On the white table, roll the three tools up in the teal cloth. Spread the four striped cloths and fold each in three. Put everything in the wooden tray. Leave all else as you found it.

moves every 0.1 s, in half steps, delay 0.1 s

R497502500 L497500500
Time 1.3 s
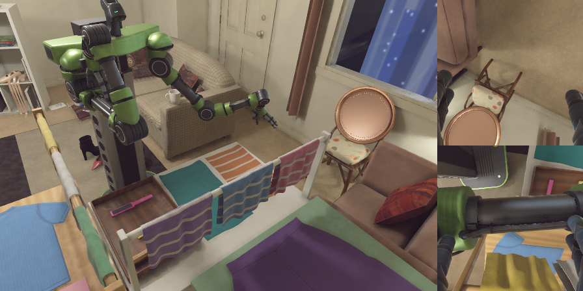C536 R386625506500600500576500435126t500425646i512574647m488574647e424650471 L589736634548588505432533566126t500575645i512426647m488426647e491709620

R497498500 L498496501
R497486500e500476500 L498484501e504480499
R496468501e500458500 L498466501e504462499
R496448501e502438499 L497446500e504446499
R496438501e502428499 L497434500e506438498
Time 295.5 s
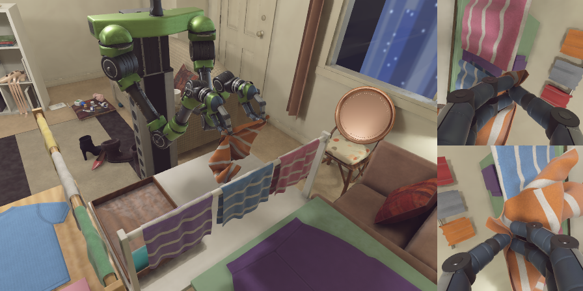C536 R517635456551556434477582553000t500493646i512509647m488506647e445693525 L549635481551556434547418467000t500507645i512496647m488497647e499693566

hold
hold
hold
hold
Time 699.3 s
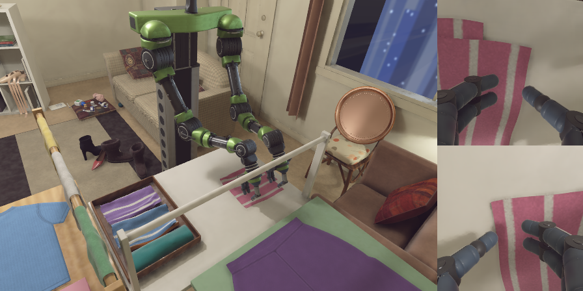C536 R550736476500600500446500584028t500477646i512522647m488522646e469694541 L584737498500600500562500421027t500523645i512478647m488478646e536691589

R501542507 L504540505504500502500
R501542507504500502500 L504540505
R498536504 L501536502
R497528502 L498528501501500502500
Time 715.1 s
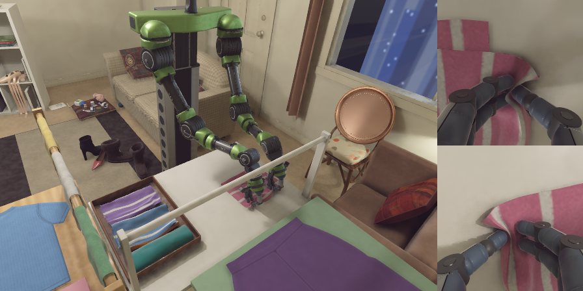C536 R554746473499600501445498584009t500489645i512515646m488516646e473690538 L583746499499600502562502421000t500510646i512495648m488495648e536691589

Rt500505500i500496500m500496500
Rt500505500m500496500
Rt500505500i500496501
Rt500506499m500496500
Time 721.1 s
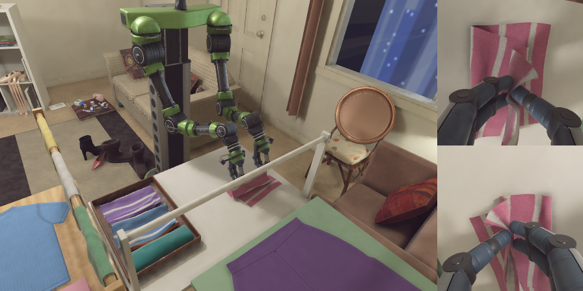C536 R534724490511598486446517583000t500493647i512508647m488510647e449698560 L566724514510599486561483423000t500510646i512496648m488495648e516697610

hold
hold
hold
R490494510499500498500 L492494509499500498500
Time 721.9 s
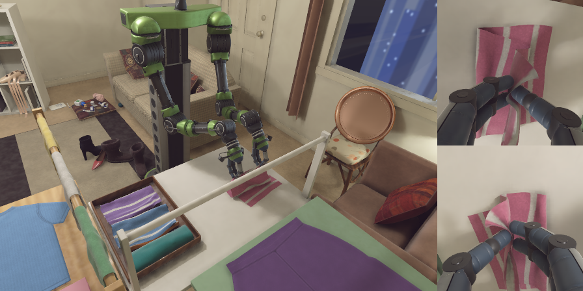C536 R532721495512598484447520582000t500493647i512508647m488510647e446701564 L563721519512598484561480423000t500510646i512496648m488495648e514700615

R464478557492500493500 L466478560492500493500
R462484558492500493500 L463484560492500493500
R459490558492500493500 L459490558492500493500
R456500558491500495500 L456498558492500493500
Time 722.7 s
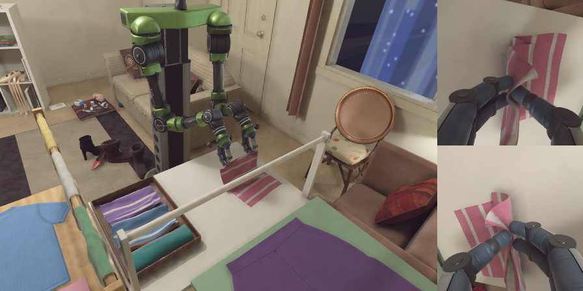C536 R519719513520594474449533579000t500492647i512508647m488510647e428709579 L551719537520594474558467426000t500510646i512496648m488495648e504709637

R455526556492500493500 L455526556492500493500
R455528553492498493500 L457526555492500493500
R456530550492498493500 L457528552492500493500
R456530550492500493500 L457530552492500493500
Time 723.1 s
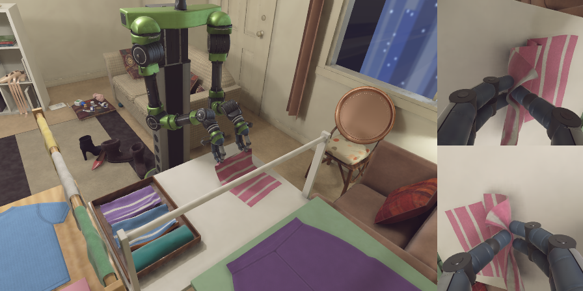C536 R513723522523592469450538578000t500493647i512508647m488510647e415711587 L545723546523592469557461428000t500510646i512496648m488495648e500711651

R457532549492500493500 L457534552492500493500
R459536551492500493500 L459536551493500495500
R459538548493500495500 L459538548493500495500
R460540547493500495500 L458540546493500495500
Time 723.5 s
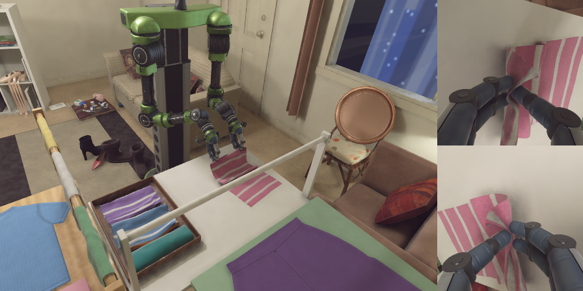C536 R507728531527590465452544576000t500493647i512508647m488510647e403711593 L539728554526590465556456429000t500510646i512496648m488495647e498711664

R461540544493500495500 L460542547493500495500
R464540541492500493500 L461540544493500495500
R465538540491498495500 L464538541493500495500
R467536536 L466534537493500495500
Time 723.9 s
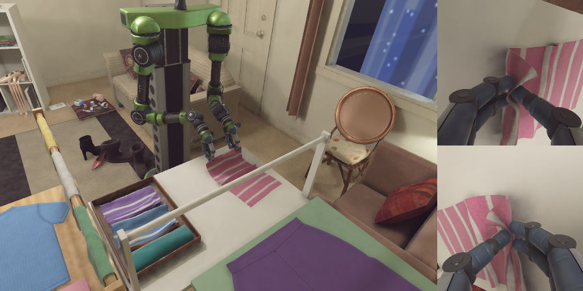C536 R501733538529587462453548574000t500493647i512508647m488510647e391709596 L533733562529588462555452432000t500510646i512496648m488495647e498709676

R469532532495500497500 L469532535495502497500
R472530530495500497500 L471530534496502495500
R474528528 L474528531498500497500
R476526527498500497500 L472528530498500497500
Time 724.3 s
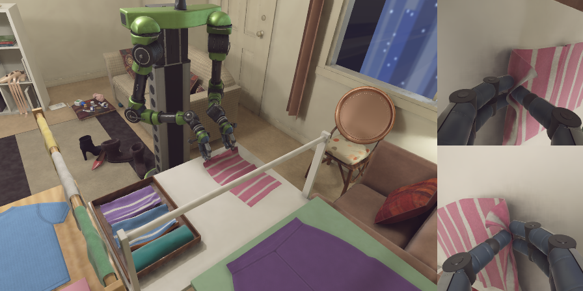C536 R497738543531586459454552572000t500493647i512508648m488510647e384707596 L529738567531586459553449433000t500510646i512496648m488495647e499707684

R476524524498500497500 L476526527498500497500
R477524523498500497500 L477526526498500497500
R479522519496500498500 L479522522498500497500
R481518515 L481520518
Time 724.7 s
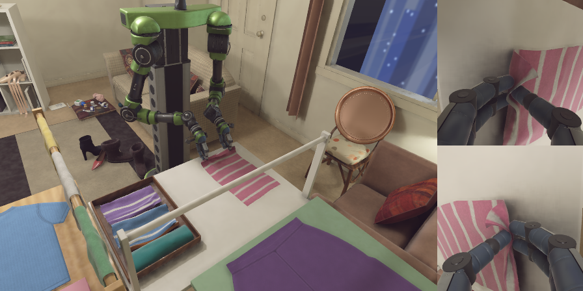C536 R494741548532584457455553571000t500493647i512508648m488510647e378705595 L526741571532584457553446434000t500510646i512496648m488495647e502705689

R487514510 L484514512499500498500
R491510505499500498500 L491510507499500498500
hold
L496504501
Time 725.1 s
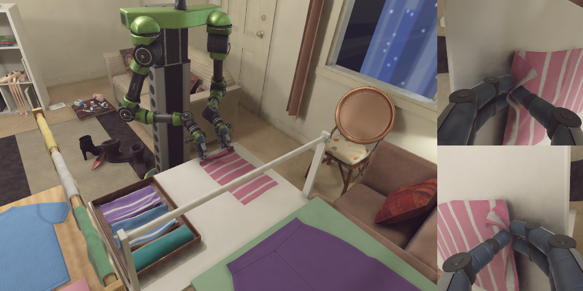C536 R492743550533584457455554571000t500493647i512508648m488510647e376704594 L524743573533584457552445434000t500510646i512496648m488495647e503704691

hold
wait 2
R496502495501500502500 L496502498501500502500
R498502494502500503500i500492496 L496502498504500502500
R499502496507500505500t500507496i500495497m500494497 L498502497507500505500t500492496i500506497m500506497
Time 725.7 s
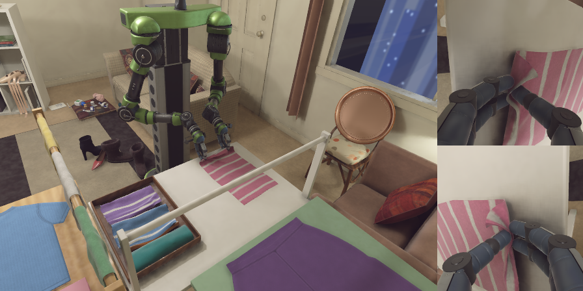C536 R492743550533584457455554571000t500493647i512508647m488510647e376704594 L524743573533584457552446434000t500510646i512496648m488495647e503704691

R499502496509500505500t500502498i500499499m500497499 L498502497509500505500t500496498i500500498m500501498
R499500496511500507500t500493499i500505499m500504499 L498502497511500507500t500504499i500491499m500492499
R498502494512498508500t500496500i500503500m500501500 L496502498512502508500t500501500i500495499m500496500
R498502494512498508500t500491500i500508500m500507500 L496502498512500508500t500508500i500489499m500490500
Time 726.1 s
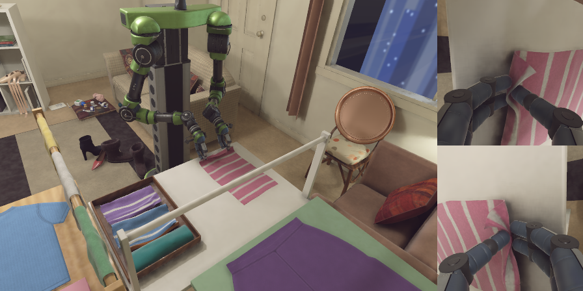C536 R492742549529587462453548574005t500489646i512510647m488511646e378705595 L524743573529587461554451432004t500511645i512491647m488491646e502705689

R499502496512500508500t500496500i500504500m500504500 L496502498512500508500t500504500i500495500m500495500
R499502496514500512500t500494500i500506500m500506500 L498502497516500510500t500506500i500494500m500494500
R499504496520500515500t500497500 L499504498520500515500m500496500
R499506496524500517500t500496500i500504500m500504500 L499506498524500517500t500504500i500496500m500496500
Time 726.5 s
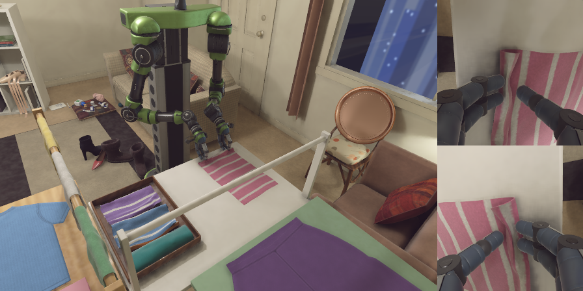C536 R492742550524592468450540577017t500482646i512517647m488517647e382706596 L524742573524592468557460428016t500518646i512484646m488484647e500706686

R496508495526500520500t500497500i500503500m500503500 L496510498526500520500t500504500i500496500m500496500
R498510497526500520500t500497500i500503500m500503500 L494512499529502520500
R496510498526498520500t500497500i500504500m500504500 L493510501529502520500t500503500i500496500m500496500
R493510501526500520500i500503500m500503500 L491510505528502519500
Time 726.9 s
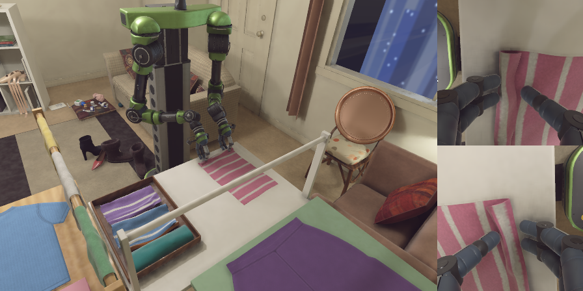C536 R492743550515597480447525581024t500479646i512520647m488520647e387708596 L524744573515597480560475424024t500521646i512480646m488480647e498708681

R489510506525500519500t500497500i500503500m500503500 L489508509524500517500t500503500i500497500m500497500
R486508514522500515500 L484508515522500515500t500502500
R479506522518500514500 L480506523518500514500
R476504527513500510500 L474504528514500512500
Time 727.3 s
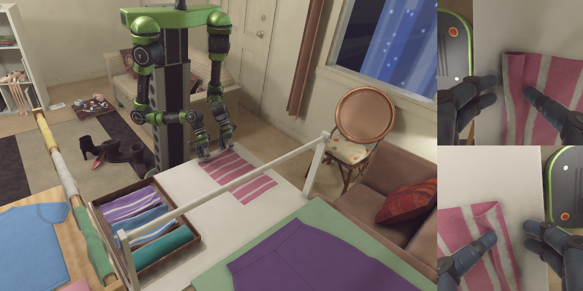C536 R490745552505600494446508584030t500476646i512523647m488523647e394709596 L522745576505600494562492422030t500524646i512477646m488477647e498710674

R472504530509500508500 L472502532
R469504532 L471502534505500503500
R469504532504500502500 L469502535504500502500
R469504532504500502500 L469502535504500502500
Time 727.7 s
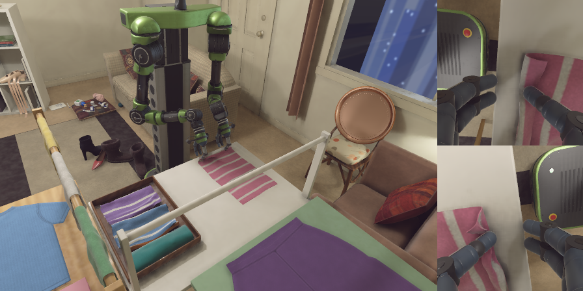C536 R486745558501600498445503584031t500476646i512523647m488523647e391709596 L518745581501600497562497421030t500524646i512477646m488477647e498709677

R471502531 L469502535504500502500
R472498530 L472498532504500502500
R472492530501498502500 L474492531
R474480528 L474480528
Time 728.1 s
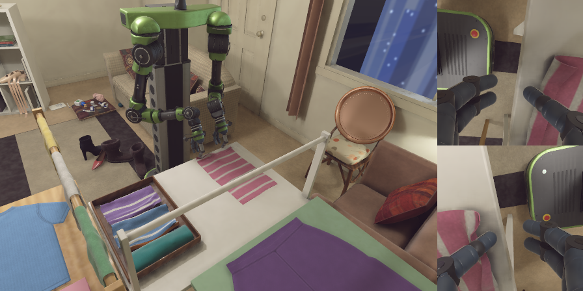C536 R482744563501600499446501584031t500476646i512523647m488523647e386707596 L514744587500600499562499421030t500524646i512477646m488477647e499708682

R476470524 L476468527
R482470516 L481468521
R487478510 L486476511
R493486501 L492486503
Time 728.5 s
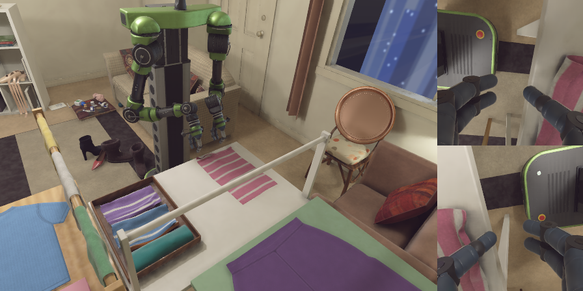C536 R479739567501600499445501584031t500476646i512523647m488523647e383706595 L511739591500600499562499422030t500524646i512477646m488477647e501707684

R498494494 L498494497
R503496490 L501496494
R504500489 L502498493
hold
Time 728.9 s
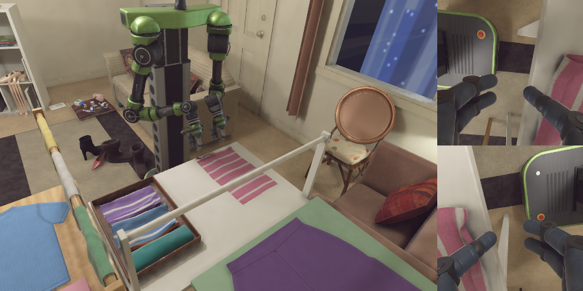C536 R479738566501600499445501584031t500476646i512523647m488523647e384707595 L511738590500600500562500422030t500524646i512477646m488477647e501707683

R499502493 L499502496
L498502497
hold
hold
hold
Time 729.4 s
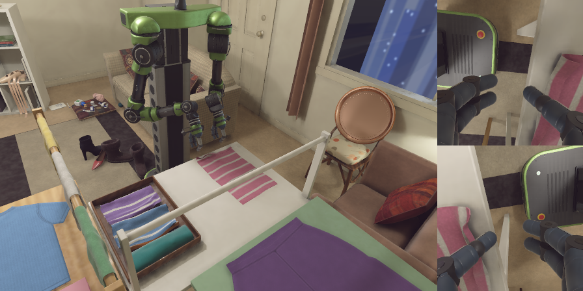C536 R480738566500600499445501584031t500476646i512523647m488523647e384707595 L512738590500600500562500422030t500524646i512477646m488477647e500707683

hold
hold
R498504494
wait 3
R501504492i500501500m500501500 L501502494t500501500i500499500m500499500
R504502486 L504500489
R508500481 L508500484
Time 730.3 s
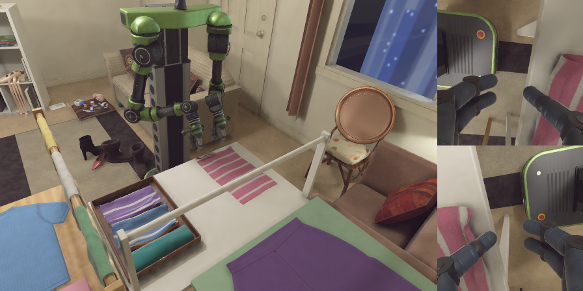C536 R480738566500600499445501584031t500476646i512524647m488524647e385707596 L512738590500600500562500422031t500525646i512477646m488477647e500708682

R511500478t500499500 L511500481
R511500476 L512500480
R514500473 L515498478
R518500471 L517498474
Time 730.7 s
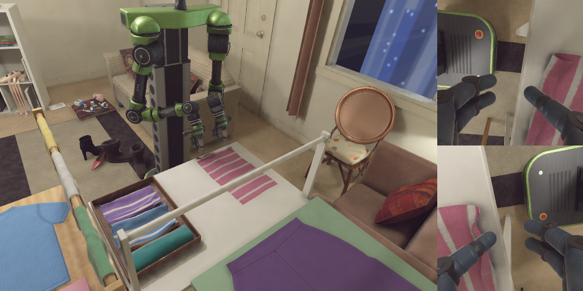C536 R482737563500600499445501584032t500475646i512524647m488524647e389708596 L514737587500600500562500422032t500525646i512476647m488476647e499708679

R521500468i500501500m500501500 L520498471t500501500i500499500m500499500
R521500465 L521500468
R524500463 L524500466
R526502459 L526500462
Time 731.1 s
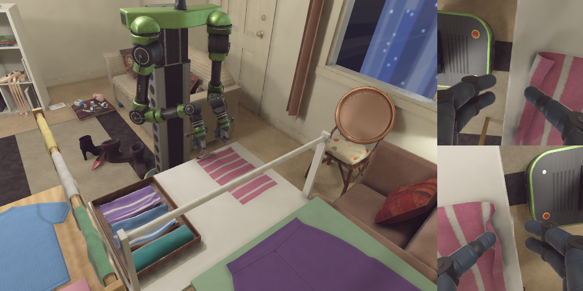C536 R486737558500600499445501584033t500475646i512525647m488525647e395709595 L518737583500600500562500422033t500526646i512475647m488475647e498710674

R529500456t500499500 L529500459
R531502452 L532500457
R534500450 L535500454
R537500447 L537500450
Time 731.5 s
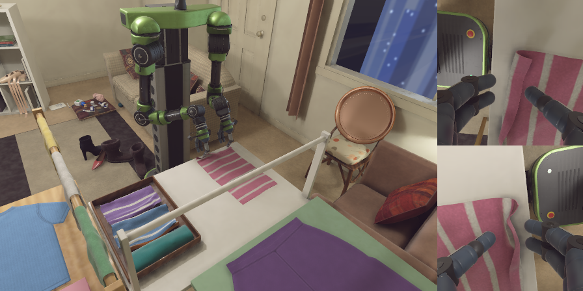C536 R491736552500600500445501584034t500474646i512525647m488525647e402711593 L523736576500600500562500421034t500526646i512475647m488475647e498711666

R539500443i500501500m500501500 L539500446t500501500i500499500m500499500
R542502441 L542500444
R544502437 L544500440
R547500434500500500500 L549500436
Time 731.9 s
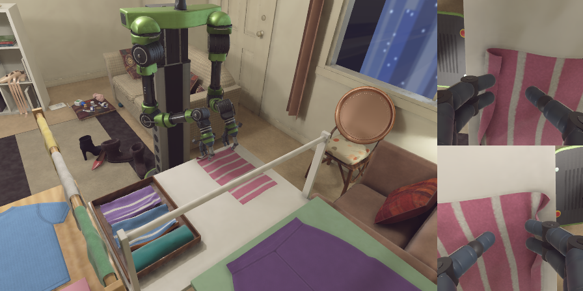C536 R498736543500600500445500584035t500474646i512526647m488526647e412711589 L530736568500600500562500421035t500527646i512475647m488475647e499711656

R549500430t500499500 L551500432i500499500m500499500
R552500428 L554500429
R556500422 L556500425
R559500420 L560500422
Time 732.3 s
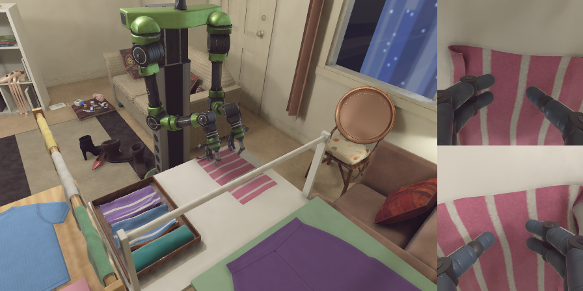C536 R507736532500600500445500584036t500473646i512526647m488526647e423710583 L538736557500600500562500421036t500527646i512474647m488474647e502710644

R562500415i500501500m500501500 L562500417t500501500
R564502411 L567500414
R568502408 L569500410
R571500403 L572500404
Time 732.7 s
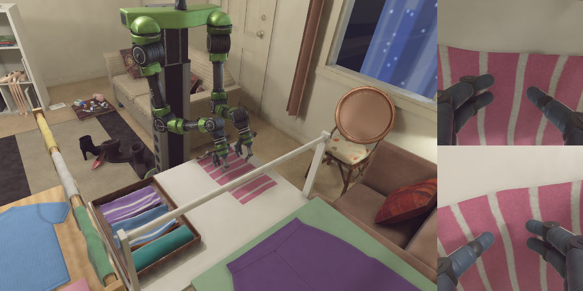C536 R516736520500600500445500584037t500473646i512526647m488526647e432708576 L548736546500600500562500421037t500528646i512474647m488474647e506708634

R574500400t500499500 L575500402i500499500m500499500
R578500395 L579500397
R581500393 L582500394
R584500387 L585500389
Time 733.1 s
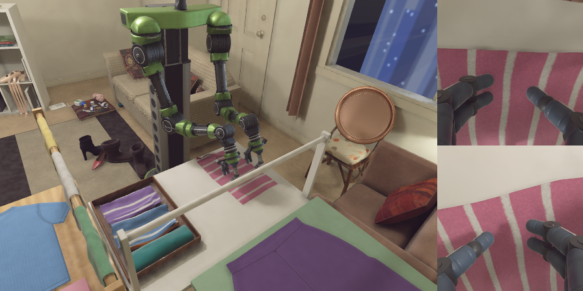C536 R530736503500600500445500584038t500472646i512527647m488527647e449699562 L562736528500600500562500421038t500528646i512473647m488473647e516699614

R586500386i500501500m500501500 L585500389t500501500
R576500399 L577500401
R559498417 L561500419
R536498449 L536500449
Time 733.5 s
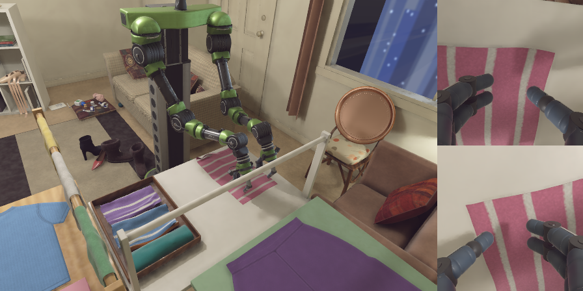C536 R544736485499600500445499584039t500472646i512527647m488527647e463684549 L575736511500600501562501421039t500529646i512473647m488473647e525686599

L516498475
hold
hold
hold
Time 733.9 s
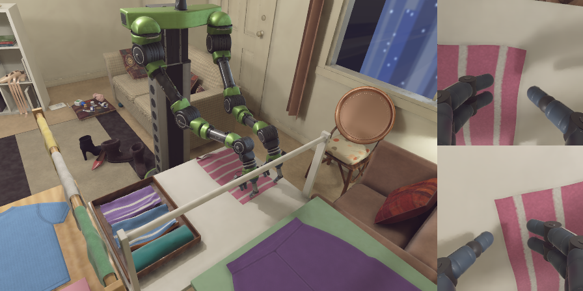C536 R547736481500600500445500584039t500472646i512527647m488527647e465681546 L579736507500600500562500421039t500529646i512473647m488473647e527683596

hold
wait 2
R495500504
hold
hold
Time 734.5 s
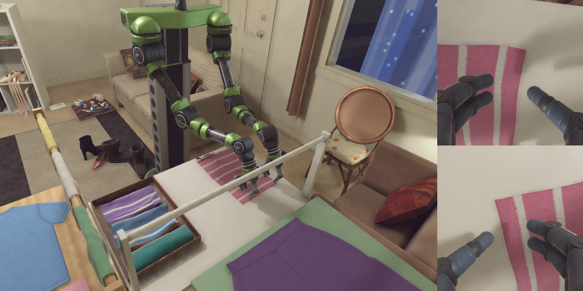C536 R547736481500600500445500584039t500472646i512527647m488527647e465681546 L579736507500600500562500421039t500529646i512473647m488473647e527683596

hold
hold
R497510502 L498510501
R497520505503500500500 L498522504
R496532508 L498534507503500500500
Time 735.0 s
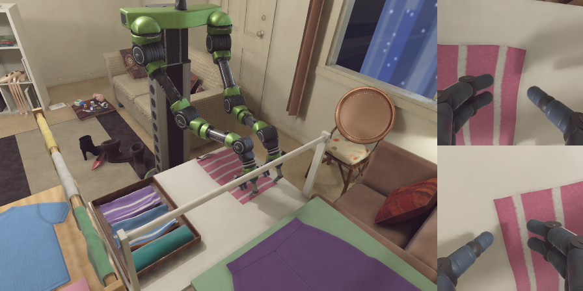C536 R547737481500600500445500584039t500472646i512527647m488527647e465681547 L579737507500600500562500421039t500529646i512473647m488473647e527684596

R496540508504500502500 L498542507504500502500
R495540507 L497540505
R495536504 L497536502
R497530502 L496530501
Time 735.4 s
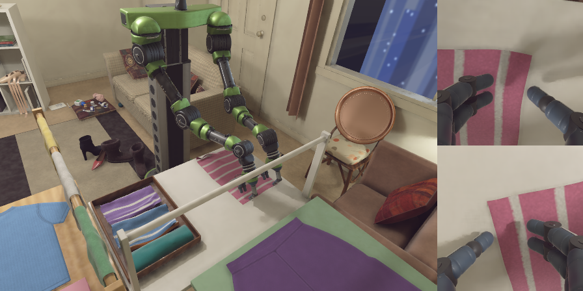C536 R547743482499600502445498584039t500472646i512527647m488527647e466681546 L579743508499600501562502421039t500529646i512473647m488473647e527684596

R496522501 L496524501
R496516501 L497516500
R496510501 L497512500
hold
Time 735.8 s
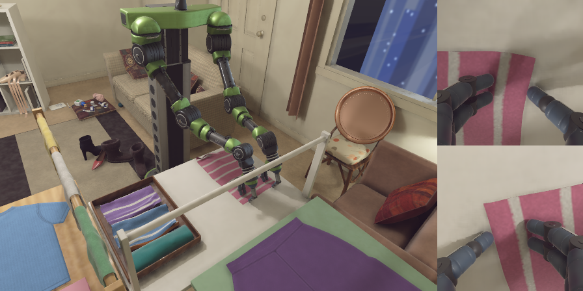C536 R547746482499600502445498584039t500472646i512527647m488527647e466680546 L579746508499600501562502421039t500529646i512473647m488473647e527684596

hold
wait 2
Rt500505500i500495500m500495500 Lt500495500i500504500m500505500
Rt500506500i500494500 Lt500494500i500505500m500506500
Ri500494500m500495500 Li500505500
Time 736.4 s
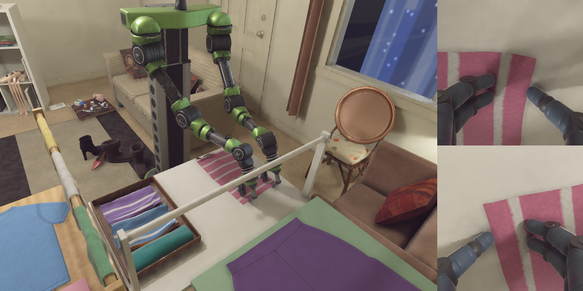C536 R547746482499600501445499584032t500475646i512524647m488524647e466680546 L579746508499600501562501421033t500525646i512475647m488476647e527684596

Rt500506500i500494500m500494500 Lt500494500i500505500m500506500
Rt500506500i500494500m500495500 Lt500494500i500505500m500506500
Rt500506500i500494500m500494500 Lt500494500i500505500m500506500
Rt500506500i500494500m500494500 Lt500494500i500505500m500506500
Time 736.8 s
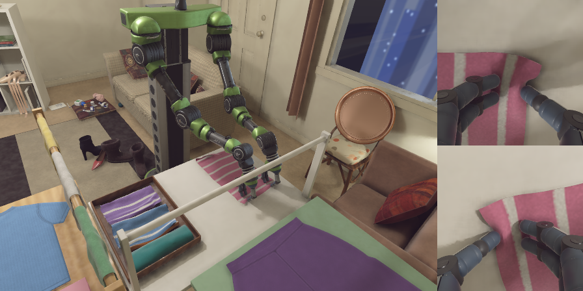C536 R547746482499600501445499584021t500481646i512519647m488519647e466680546 L579746508499600501562501421022t500520646i512480647m488481647e527684596

Rt500506500i500494500m500494500 Lt500494500i500505500m500506500
Rt500506500i500494500m500494500 Lt500494500i500505500m500506500
Rt500506500i500493500m500494500 Lt500494500i500505500m500506500
Rt500506500i500493500m500494500 Lt500494500i500505500m500506500
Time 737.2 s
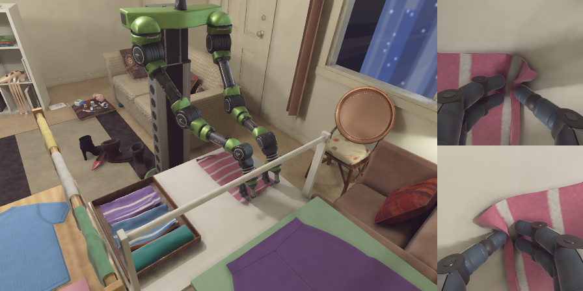C536 R547746482499600501445498584008t500488646i512513647m488512647e466680546 L579746508499600501562502421009t500513646i512486647m488487647e527684596

Rt500506500i500493500m500494500 Lt500494500i500505500m500506500
Rt500507499i500493499m500494499 Lt500494500i500506500m500506500
Rt500508499i500492499m500493499 Lt500494499i500506499m500507499
Rt500503499i500497499m500492499 Lt500493499i500506500m500507499
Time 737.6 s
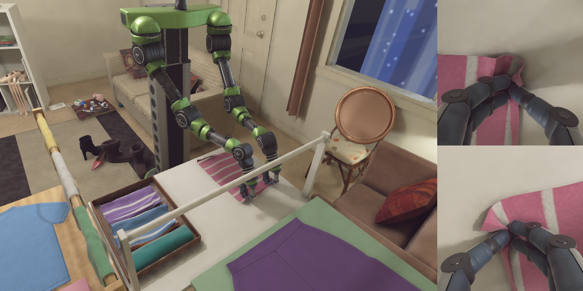C536 R547746482499600501445498584000t500491647i512508648m488508648e466680546 L579746508499600501562501421000t500507646i512493647m488493648e527683596

Rt500505498i500496498m500496499 Lt500497499i500506500m500507499
Rt500510496i500492497m500493497 Lt500498499i500506500m500502499
Rt500513494i500490496m500492495 Lt500494497i500504498m500506497
Rt500514494i500489496m500491496 Lt500490496i500505497m500508497
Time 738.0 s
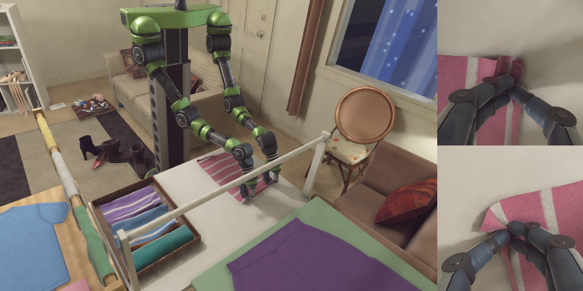C536 R547746482499600501445499584000t500491647i512507648m488507648e466680546 L579746508499600501562501421000t500507647i512495648m488494648e527683596

Lt500487495i500507496m500510496
hold
hold
hold
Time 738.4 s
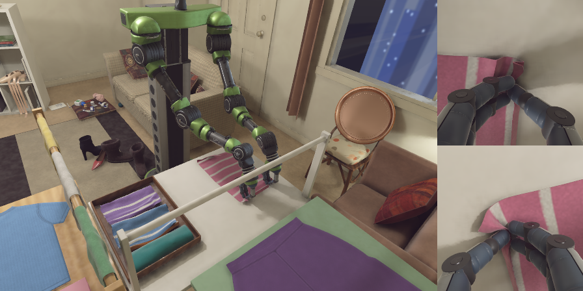C536 R547746482499600501445499584000t500491647i512506648m488507648e466680546 L579746508499600501562501421000t500505647i512497646m488494648e527683596

hold
L498502501
L500498500t500493496i500503498m500507497
L500494500t500503498i500495500m500498498
L500488497t500503499i500497500m500500499
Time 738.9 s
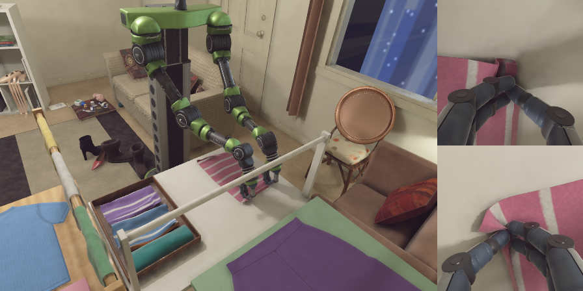C536 R547746482499600501445499584000t500493647i512506648m488506647e466680546 L579745508499600501562502421000t500505646i512496646m488495647e527684596

L500486497t500511500i500490501m500490500
L499486496t500505500i500496500m500496500
L499488496t500510500i500490500m500490500
L499490496t500503500i500496500m500496500
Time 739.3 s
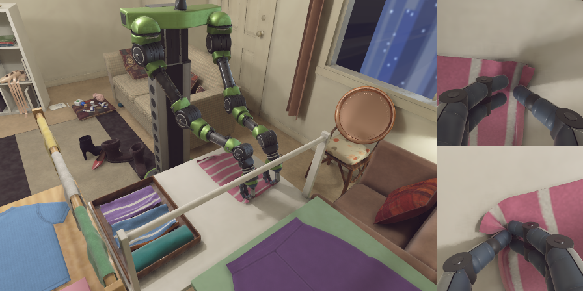C536 R547746482499600501445498584000t500493647i512506648m488506647e466680546 L579743508499600501562502421008t500513645i512488646m488488647e527683596

L501490494t500508500i500491500m500491500
L499492493t500504500i500496500m500496500
L499494493t500508500i500492500m500492500
L499494493t500504500i500496500m500496500
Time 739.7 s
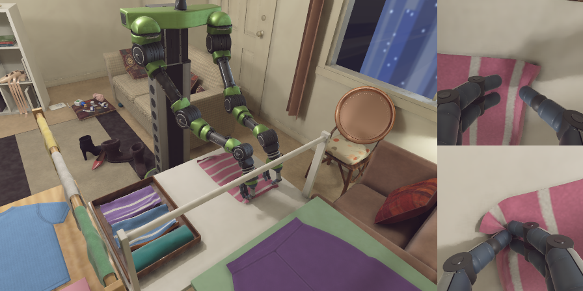C536 R547746482499600501445498584000t500493647i512506648m488506647e466680546 L579741507499600501562502421023t500521645i512481647m488481647e528682595

L501496492t500506500i500493500m500493500
L501496492i500496500m500496500
L501498492t500505500i500495500m500495500
L499500493t500503500
